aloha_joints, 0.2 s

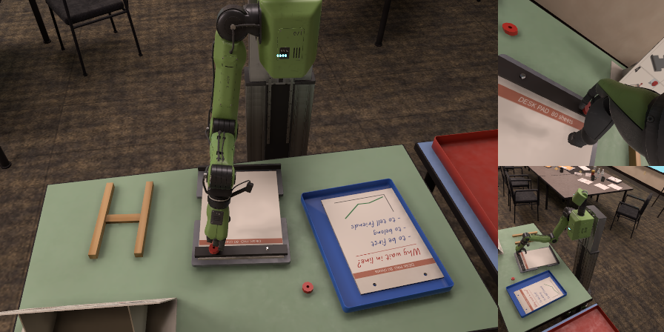R joints 18 8 92 -89 7, 525 -226 70, -27 -4 -96, 95 -17 -26, 36, tips 15 9 124, 18 77 125, 6 43 74, -10 40 66. Torso joints 724. Base. Camera 1312 -163 1170, -70 2 -71, 4 100 -1
[0.310, 0.132, 1.613, -1.559, 0.119, 0.38, 0.015, 0.009, 0.124, 0.018, 0.077, 0.125, 0.006, 0.043, 0.074, -0.010, 0.040, 0.066, 0.724, 0.000, 0.000, 0.000]

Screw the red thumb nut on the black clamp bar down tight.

[0.329, 0.159, 1.573, -1.538, 0.119, 0.37, 0.015, 0.014, 0.124, 0.016, 0.080, 0.125, 0.006, 0.043, 0.074, -0.010, 0.040, 0.066, 0.724, 0.000, 0.000, 0.000]
